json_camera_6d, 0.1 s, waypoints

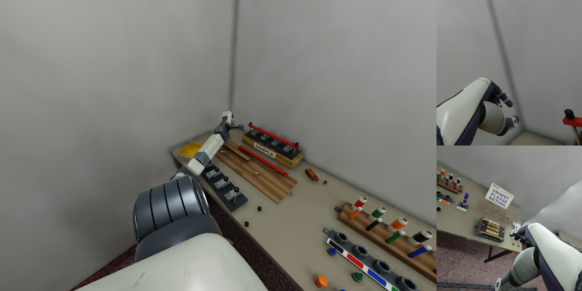R 461 395 -245, 0 81 59, 92 -23 32, 96, tips 15 -12 123, 21 106 124, 4 106 125, -13 107 122, -28 104 102. L 95 -171 940, 39 -2 92, 14 99 -4, 9, tips 15 -30 125, 15 -64 126, 7 -43 74, -10 -40 66, -22 -39 59. Base. Head 67 36. Camera 609, 0 -81 -59
{"right": {"position": [0.461, 0.395, -0.245], "rotation": [-0.396, -0.541, 0.742, 0.918, -0.234, 0.320], "gripper": 0.096, "thumb": [0.015, -0.012, 0.123], "index": [0.021, 0.106, 0.124], "middle": [0.004, 0.106, 0.125], "ring": [-0.013, 0.107, 0.122], "little": [-0.028, 0.104, 0.102]}, "left": {"position": [0.095, -0.171, 0.940], "rotation": [0.909, -0.141, -0.391, 0.139, 0.990, -0.035], "gripper": 0.009, "thumb": [0.015, -0.030, 0.125], "index": [0.015, -0.064, 0.126], "middle": [0.007, -0.043, 0.074], "ring": [-0.010, -0.040, 0.066], "little": [-0.022, -0.039, 0.059]}, "base": [0.000, 0.000, 0.000], "head": [1.164, 0.630]}

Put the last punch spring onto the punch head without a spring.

{"right": {"position": [0.461, 0.396, -0.245], "rotation": [-0.396, -0.542, 0.741, 0.918, -0.234, 0.320], "gripper": 0.096, "thumb": [0.015, -0.012, 0.123], "index": [0.021, 0.106, 0.124], "middle": [0.004, 0.106, 0.125], "ring": [-0.013, 0.107, 0.122], "little": [-0.028, 0.104, 0.102]}, "left": {"position": [0.096, -0.156, 0.973], "rotation": [0.897, -0.371, -0.242, 0.312, 0.917, -0.248], "gripper": 0.009, "thumb": [0.015, -0.030, 0.125], "index": [0.015, -0.064, 0.126], "middle": [0.007, -0.044, 0.073], "ring": [-0.010, -0.041, 0.066], "little": [-0.021, -0.039, 0.059]}, "base": [0.000, 0.000, -0.001], "head": [1.152, 0.630]}
